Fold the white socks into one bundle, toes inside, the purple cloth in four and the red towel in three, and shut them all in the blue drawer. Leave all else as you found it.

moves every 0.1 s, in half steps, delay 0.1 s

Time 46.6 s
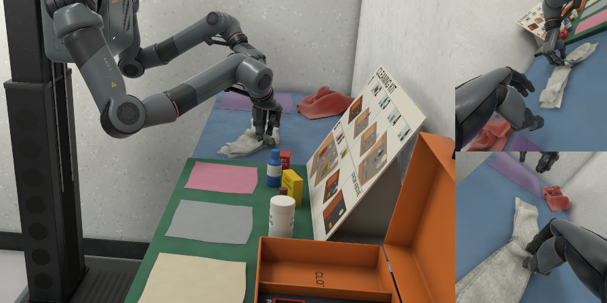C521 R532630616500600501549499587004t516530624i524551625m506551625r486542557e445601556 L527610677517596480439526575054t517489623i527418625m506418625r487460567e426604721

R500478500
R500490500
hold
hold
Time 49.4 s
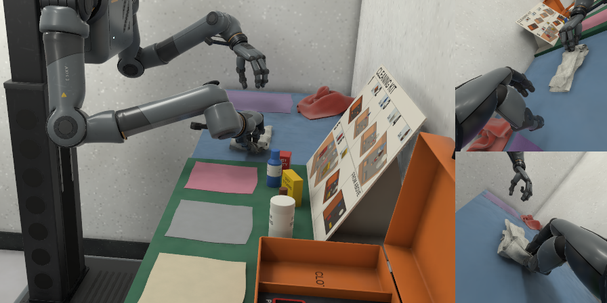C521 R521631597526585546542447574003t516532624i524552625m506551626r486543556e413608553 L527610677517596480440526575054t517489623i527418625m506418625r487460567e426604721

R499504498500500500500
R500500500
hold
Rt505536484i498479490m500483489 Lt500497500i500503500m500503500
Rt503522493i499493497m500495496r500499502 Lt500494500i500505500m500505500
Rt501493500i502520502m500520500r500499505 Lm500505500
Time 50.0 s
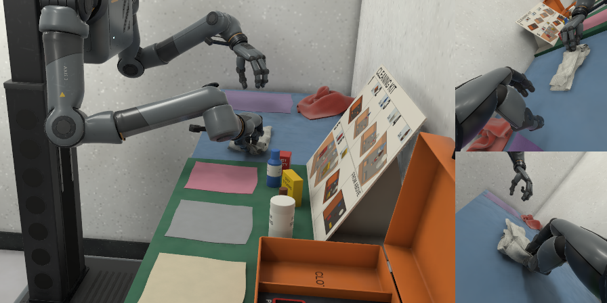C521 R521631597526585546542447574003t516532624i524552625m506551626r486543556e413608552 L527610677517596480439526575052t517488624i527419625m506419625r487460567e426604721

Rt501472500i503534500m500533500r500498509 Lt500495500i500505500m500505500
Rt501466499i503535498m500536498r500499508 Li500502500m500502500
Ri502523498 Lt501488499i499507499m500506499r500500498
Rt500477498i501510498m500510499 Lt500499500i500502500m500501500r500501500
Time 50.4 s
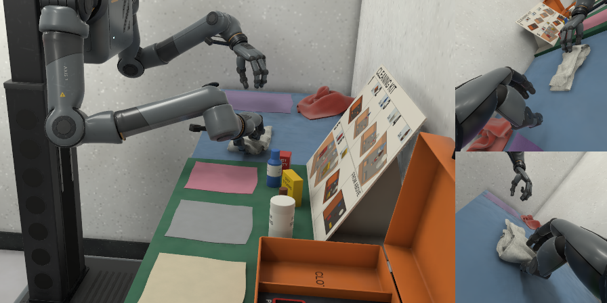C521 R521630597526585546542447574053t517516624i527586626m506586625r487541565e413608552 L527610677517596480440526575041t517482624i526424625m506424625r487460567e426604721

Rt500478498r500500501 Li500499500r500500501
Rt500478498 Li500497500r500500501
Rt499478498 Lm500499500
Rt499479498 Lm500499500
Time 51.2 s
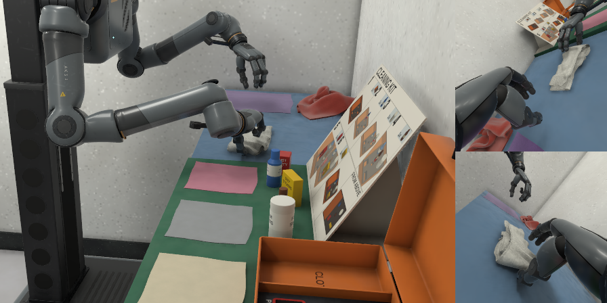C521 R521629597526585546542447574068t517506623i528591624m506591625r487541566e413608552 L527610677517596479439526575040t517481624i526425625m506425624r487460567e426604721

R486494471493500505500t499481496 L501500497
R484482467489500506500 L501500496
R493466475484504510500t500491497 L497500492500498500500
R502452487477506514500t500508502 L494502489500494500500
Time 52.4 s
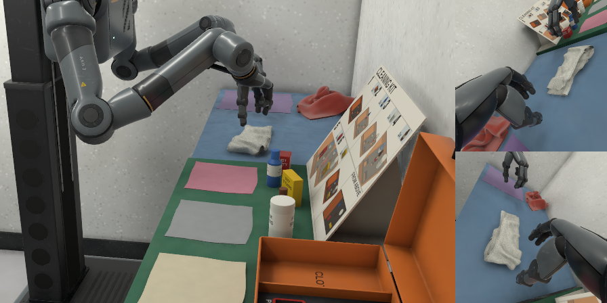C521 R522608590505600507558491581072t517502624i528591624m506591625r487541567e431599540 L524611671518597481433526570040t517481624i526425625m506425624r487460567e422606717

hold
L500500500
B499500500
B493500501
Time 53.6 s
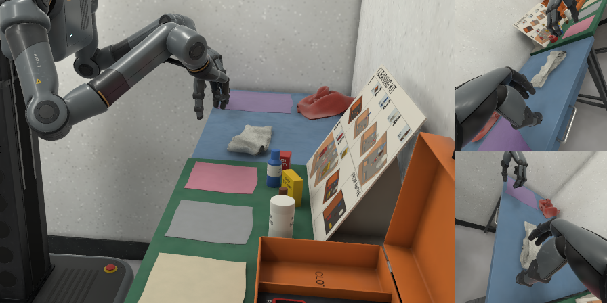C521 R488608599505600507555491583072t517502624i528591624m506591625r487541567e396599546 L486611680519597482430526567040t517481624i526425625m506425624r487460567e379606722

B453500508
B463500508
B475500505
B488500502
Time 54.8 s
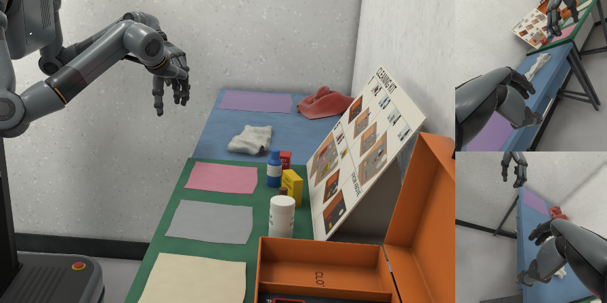C521 R468608603505600507554491584072t517502624i528591624m506591625r487541567e381599548 L465611685519596482429526565040t517481624i526425625m506425624r487460567e360606723

hold
L499506496497496497500t500499500i500501500m500501500
L497516492494492494500t500496500m500502500
L498530488492484490500t500499500m500501500
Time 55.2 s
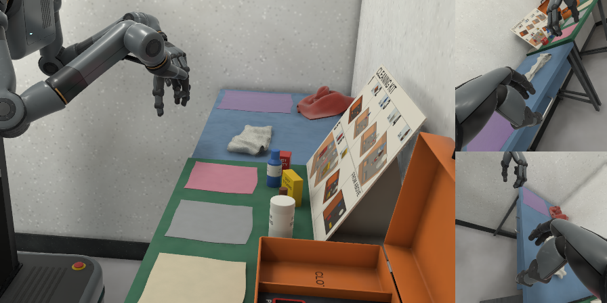C521 R468608603505600507554491584072t517502624i528591624m506591625r487541567e381599548 L465613684521596481428528563039t517481624i526425625m506425624r487460567e357606721

L497540484488478485500
L495548479487476481500
L495550479488474479500t500501500e426498435
L495550479488474477500e430492433
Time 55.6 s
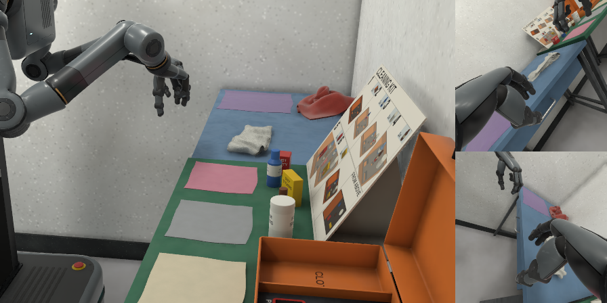C521 R468608603505600507554491584072t517502624i528591624m506591625r487541567e381599548 L464621680535591478423542548037t517480624i526426625m506426624r487460567e342607709

L496552478488474477500e439490430
L500554481490476476500
L505554483491478474500
L511554488489480470500
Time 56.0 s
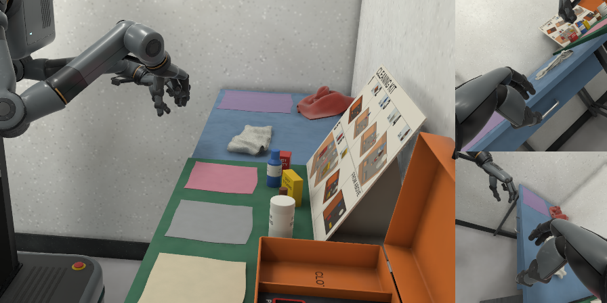C521 R468608603505600507554491584072t517502624i528591624m506591625r487541567e381599548 L465633676555581479425559529038t517480624i526426625m506426624r487460567e332605697

L514554493489480470500
L518554496491480469500
L517552494493482468500
L517552494494484470500
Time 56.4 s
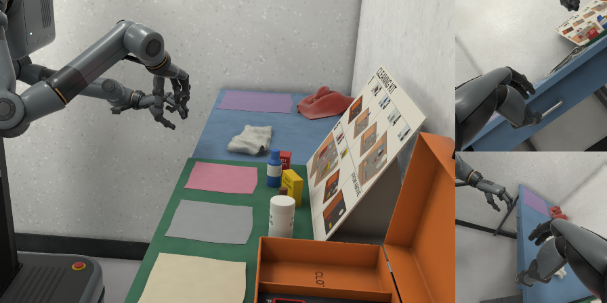C521 R468608603505600507554491584072t517502624i528591624m506591625r487541567e381599548 L469644674575564483438577514038t517480624i526426625m506426624r487460567e336606702

L516546497495484472500
L512534498496488478500
L508520497499492485500
hold
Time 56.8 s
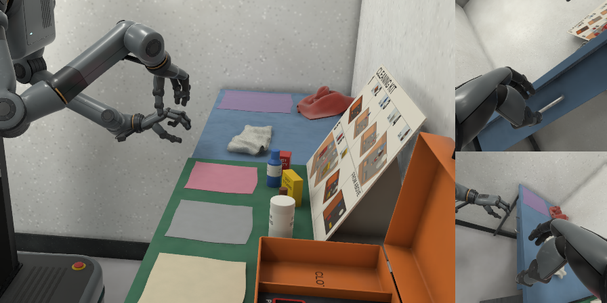C521 R468608603505600507554491584072t517502624i528591624m506591625r487541567e381599548 L472652673587548490452588506038t517480624i526426625m506426624r487460567e345609704

hold
L500500500
hold
hold
L508502499499500498500
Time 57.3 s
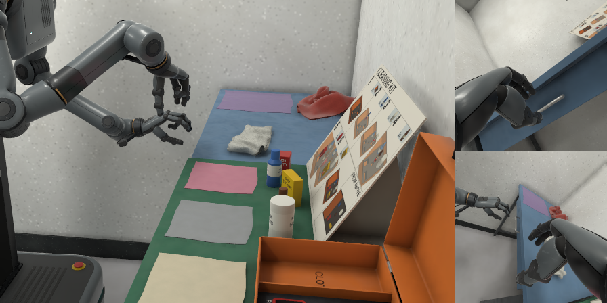C521 R468608603505600507554491584072t517502624i528591624m506591625r487541567e381599548 L472653673588547491453588505038t517480624i526426625m506426624r487460567e346609704

L521506499499500496500
L537514496500500494500
L549518494499500492500
L550518493500500494500
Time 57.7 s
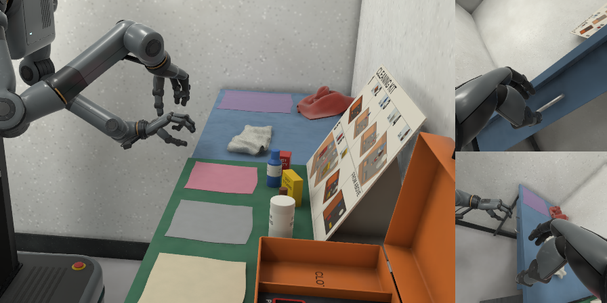C521 R468608603505600507554491584072t517502624i528591624m506591625r487541567e381599548 L478655672590543490457590505038t517480624i526426625m506426624r487460567e356611704

L545518495501500496500
L539514497
L533512497
L528512496
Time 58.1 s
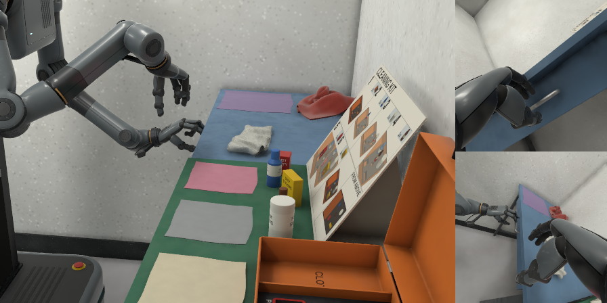C521 R468608603505600507554491584072t517502624i528591624m506591625r487541567e381599548 L488659671591540490460591505038t517480624i526426625m506426624r487460567e367612702

L527510497
L518506498
L512502498
L510500499
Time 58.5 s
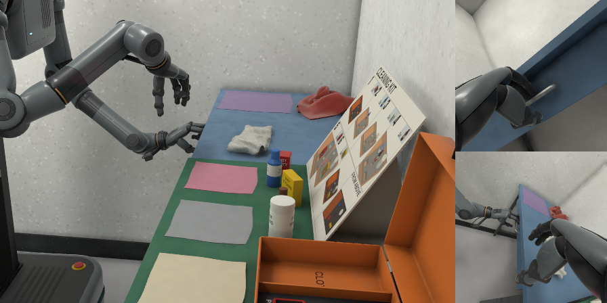C521 R468608603505600507553491584072t517502624i528591624m506591625r487541567e381599548 L492661671591540490460591505037t517480624i526426625m506427624r487460567e372611700

hold
Lm500497500
hold
Lt500498500i500502500m500502500
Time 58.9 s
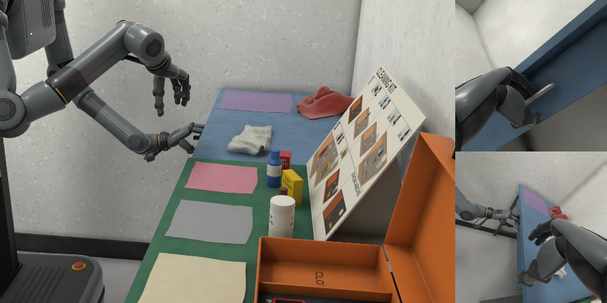C521 R468608603505600507554491584072t517502624i528591624m506591625r487541567e381599548 L493661671591541490460591504037t517480624i526426625m506428624r487460567e373611700

Lt500495500i500504500m500504500
Li500504500m500504500
Lt500496500i500505500m500504500
Lt500496500i500504500m500504500
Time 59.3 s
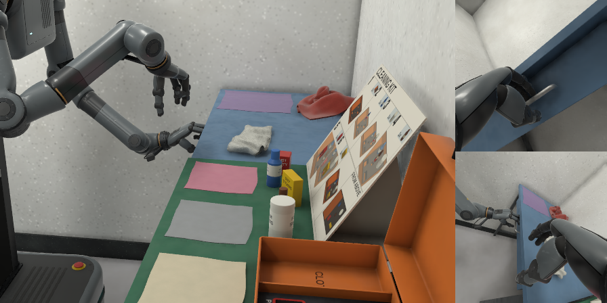C521 R468608603505600507554491584072t517502624i528591624m506591625r487541567e381599548 L493661671591540490460591505028t517476624i526430625m506433624r487460567e373611700

Lt500496500i500504500m500504500
Lt500496500i500504500m500504500
Lt500496500i500504500m500504500
Lt500496500i500505500m500504500
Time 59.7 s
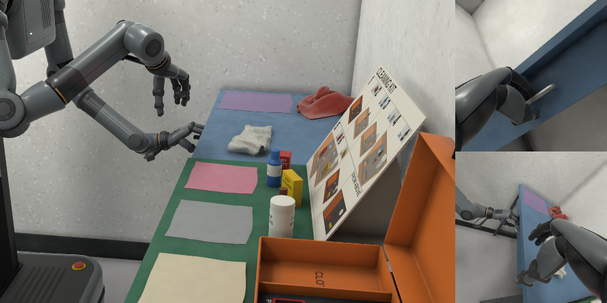C521 R468608603505600507554491584072t517502624i528591624m506591625r487541567e381599548 L493661671591541490459591505018t517471624i525435625m506438624r487460567e373611700

Lt500496500i500505500m500504500
Lt500496500i500505500m500504500
Lt500496500i500505500m500499500
Lt500495500i500505500m500499500
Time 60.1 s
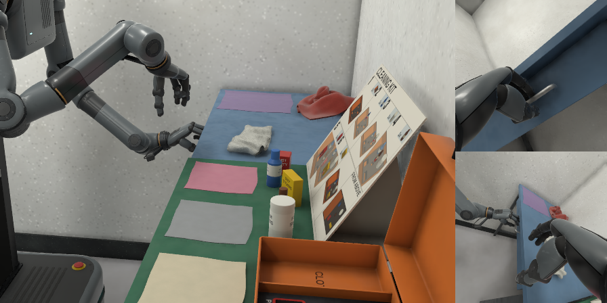C521 R468608603505600507554491584072t517502624i528591624m506591625r487541567e381599548 L493661671591541490460591505010t517467624i525440625m506440625r487460567e373611700

Lt500495500i500500499
Lt500495500i500499500
Lt500495500
Lt500495500
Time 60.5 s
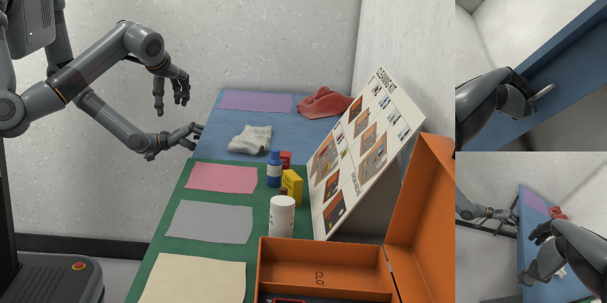C521 R468608603505600507554491584072t517502624i528591624m506591625r487541567e381599548 L493661671591541490459591505005t517461624i525439625m506439625r487460567e373611700

Lt500494497i500505498m500504498r500500499
L498498501t502484493i499510496m500509496r500500497
L485498501t504474486i499516494m500515493
L467498503499500503500t504472485i499515494m500514493r500500497
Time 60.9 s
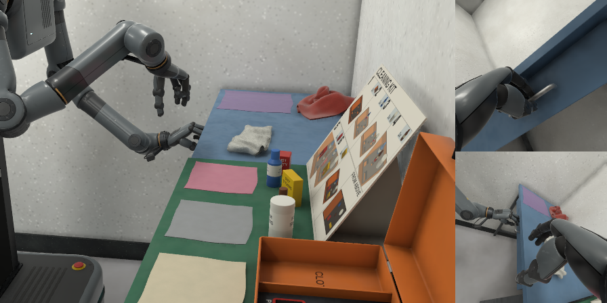C521 R468608603505600507554491584072t517502624i528591624m506591625r487541567e381599548 L493661671591541490459591505000t517456622i524442624m506443623r487460564e372611700

L439496507500500506500i499515494r500500497
L416492508500500506500t504477487i499514494m500509495r500500497e411496523
L402490511501500508500t504477488r500500497e405488538
L400490510501500508500r500500497e404482536
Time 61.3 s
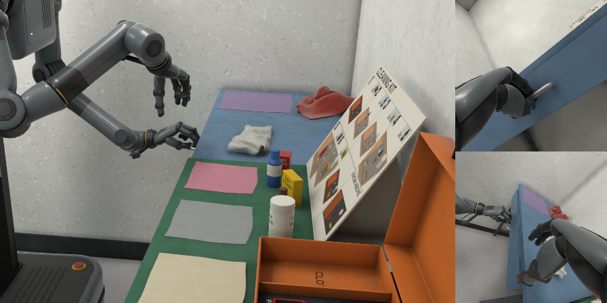C521 R468608603505600507554491584072t517502624i528591624m506591625r487541567e381599548 L477662673588547490453588505000t517454621i524444623m506446622r487460561e355611705

L400492510501500508500e406478522
L399492508501500508500r500499498e405472514
L397490509501500510500e407464512
L397490509502500512500e410458510
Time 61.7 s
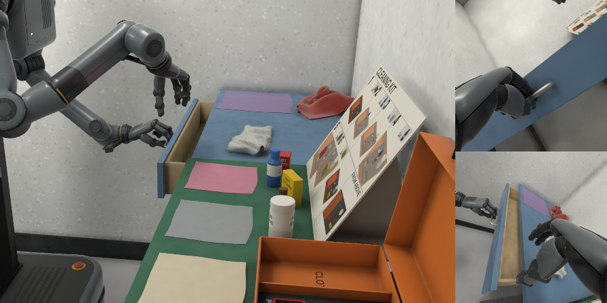C521 R468608603504600507553491584072t517502624i528591624m506591625r487541567e381600548 L455662675583555491446584506000t516454621i524444623m506446622r487459558e335605709

L401490507501500515500t505476487r500499498
L401490507502500516500
L403490507501500515500
L409490507500500513500
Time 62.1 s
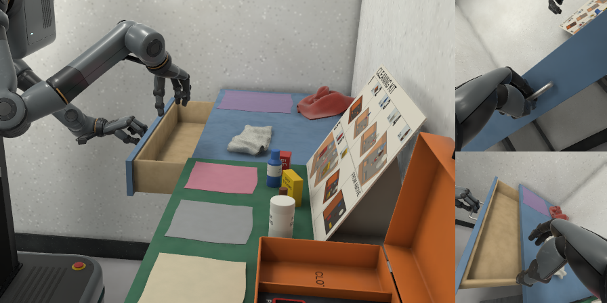C521 R468608603504600507553491584072t517502624i528591624m506591625r487541567e381599548 L434662678576565492436576506000t516454621i524445623m506446622r487458556e317594710

L423490504501502510500
L441490502503500508500
L461492499501500504500
L478492497
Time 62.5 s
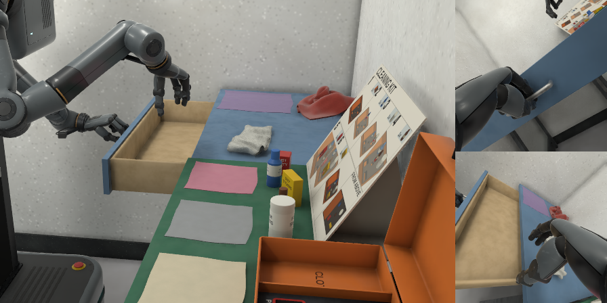C521 R468608603505600507553491584072t517502624i528591624m506591625r487541567e381599548 L421662679571570493431572507000t516454621i524445623m506447622r487458556e309586711

L489492498
Lm500509495r500499500
hold
Lt506476488
Lt505482491i499510496m500507496
L496490495t501494498i500503499m500502499
Lt499500500i500499500m500499500
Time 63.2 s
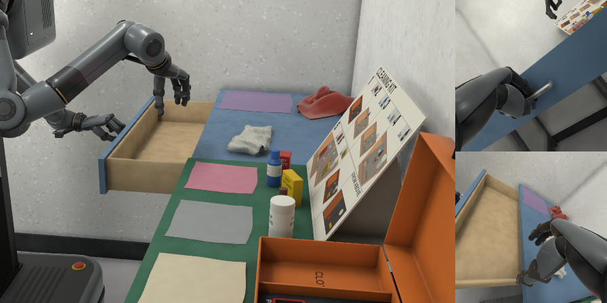C521 R468608603505600507554491584072t517502624i528591624m506591625r487541567e381599548 L420661679571570492431572508000t516455621i524445623m506447622r486457556e309586711

L496492495t500501500i500499500m500499500
Lt500501499i500498500m500498500
Lt501500499i500498500m500498499
Lt501506499i501494500m500494499r500501502
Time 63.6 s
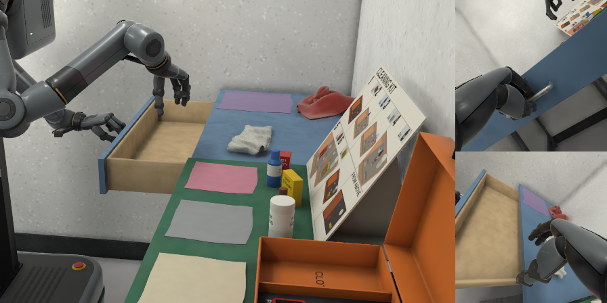C521 R468608603505600507554491584072t517502624i528591624m506591625r487541567e381599548 L420661679572569492431572508000t515459622i525442624m506443623r486457556e309585711

Lt501516501i501487501m500486501r500501505
Lt502525501i502482501m500480501r500501505
Li501485501m500483502r500501505
Lt500511501i501492500m500492501r500501505
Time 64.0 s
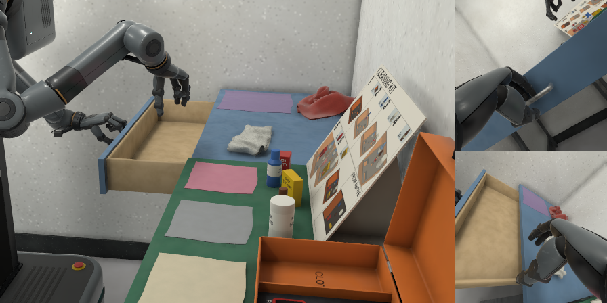C521 R468608603505600507554491584072t517502624i528591624m506591625r487541567e381599548 L419661679572569492431572508038t517481623i526425625m506426623r487458562e308585711

Lm500495501r500501505
Lm500495501
Lm500495501
Lm500494501
L500498500
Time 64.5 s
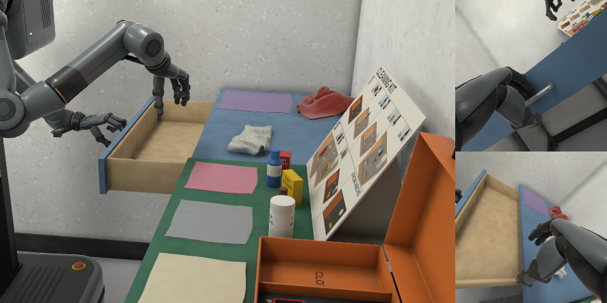C521 R468608603505600507553491584072t517502624i528591624m506591625r487541567e381599548 L419661679572569492431572507044t517484624i526422624m506425624r487459566e308585711

L498498501m500494501
L498498501m500495501
L498498501m500496501
L498498501
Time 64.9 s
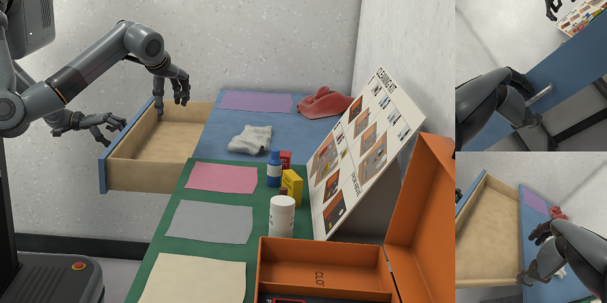C521 R468608603505600507554491584072t517502624i528591624m506591625r487541567e381599548 L419660679572569492431572507046t517484624i526422624m506420625r487459566e308585711

L496496501
L488490502m500499500
L480482505500502500500m500502500
L481464511499512498500m500504499
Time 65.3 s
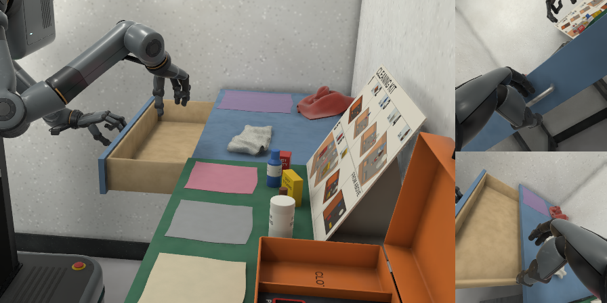C521 R468608603505600507554491584072t517502624i528591624m506591625r487541567e381599548 L416658679572569492431572508047t517484624i526422624m506419625r487459566e306582712

L490444519499522496500e499456577
L500432525498528494500e515452597
L512428528498532494500
R507500502 L524430526498534494500
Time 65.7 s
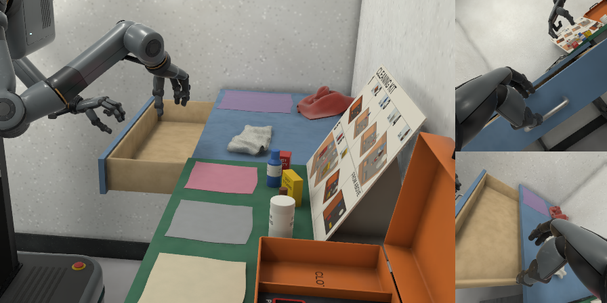C521 R468608603505600507554491584072t517502624i528591624m506591625r487541567e381600548 L416644684571567477437574521045t517484624i526422624m506422624r487459567e308571732

R514500504500498500500 L537438521499530498500
R528502507500494500500 L564452518501520504500
R542502511500490500500 L588464514505512509500
R549502513500490500500 L599472512507508513500
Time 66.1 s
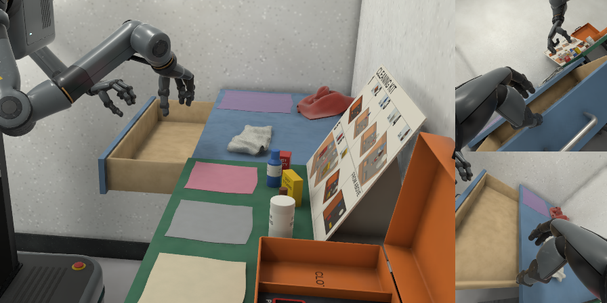C521 R474608604504600507550491586072t517502624i528591624m506591625r487541567e387598549 L429633687564569466439572532045t517484624i526422624m506422624r487459567e318569744

R551502514500490500500 L601474511507508513500
R550502514500490500500 L597474510509506514500
R547502513500490500500 L590474509512504517500
R544502512499490498500 L580474504514502523500
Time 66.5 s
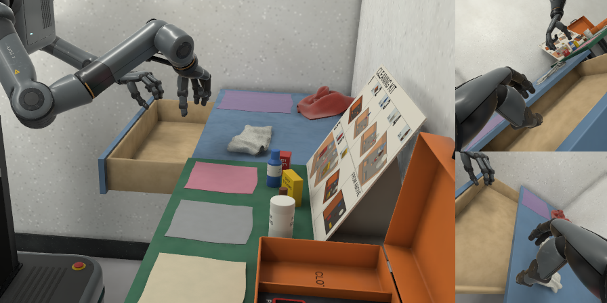C521 R485609607503600508543492590072t517502624i528591624m506591625r487541567e398593552 L450628689554578468433563540045t517484624i526422624m506422624r487459567e329580744

R542502511499492498500 L570474499516500528500
R542502511500492500500 L565474498519500531500
R540500511500492500500 L563476499519500531500
R540500511500492500500 L565476498519500531500e613526507
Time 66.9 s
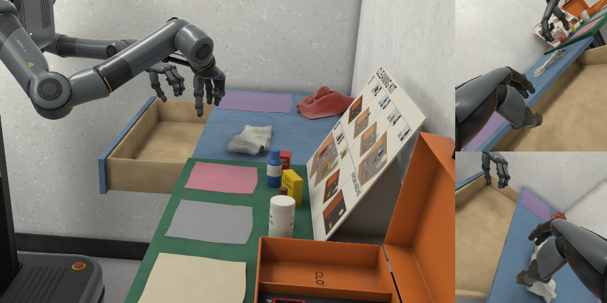C521 R494609610502600507537492593072t517502624i528591624m506591625r487541567e407589556 L465623689534592479422540547045t517484624i526422624m506422624r487459567e347591742

R539502509499492498500 L561478500521500531500
R532502508499494498500 L549480500517498524500
R521500505500496500500 L534484499512498517500
R510498503 L516490498
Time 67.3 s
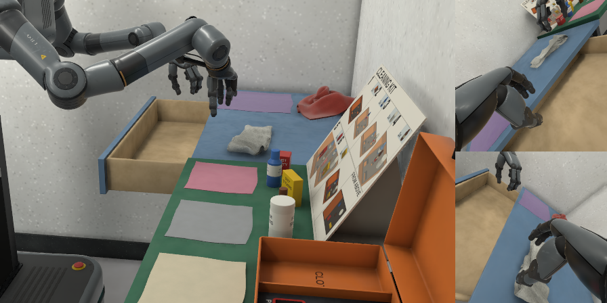C521 R501610612502600507532493594072t517502624i528591624m506591625r487541567e413584560 L475619690516598491416518551045t517484624i526422624m506422624r487459567e368592744

hold
L498500501500500500500
hold
B501500500
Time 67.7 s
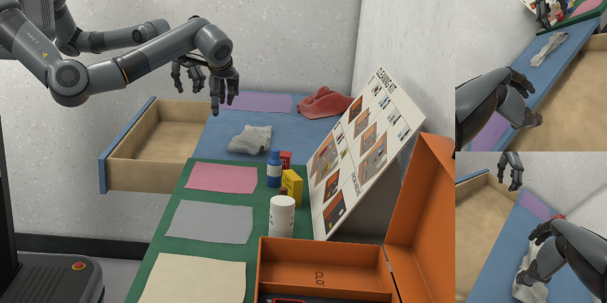C521 R502609612502600507532492594072t517502624i528591624m506591625r487541567e414584560 L476619690515598491416517551045t517484624i526422624m506422624r487459567e369592744

B510500497
B525500491
B538499486
B543499483
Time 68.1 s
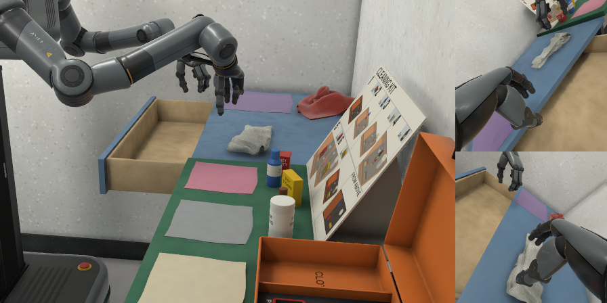C521 R510609608503600507534492594072t517502624i528591624m506591625r487541567e421584558 L485618686516598491417518552045t517484624i526422624m506422624r487459567e381592743

B539499486
B528500491
hold
hold
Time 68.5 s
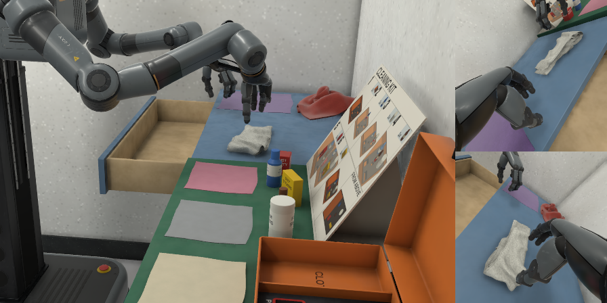C521 R523610601502600507537492593072t517502624i528591624m506591625r487541567e431584555 L501619681514599491418517555045t517484624i526422624m506422624r487459567e397592741

hold
hold
hold
hold
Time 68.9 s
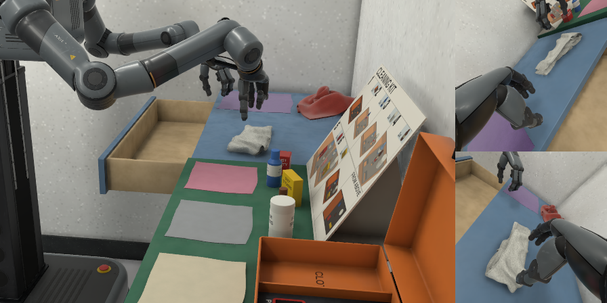C521 R522610602503600507537492593072t517502624i528591624m506591625r487541567e431584555 L500619681515598491418517555045t517484624i526422624m506422624r487459567e396592741

hold
hold
hold
hold
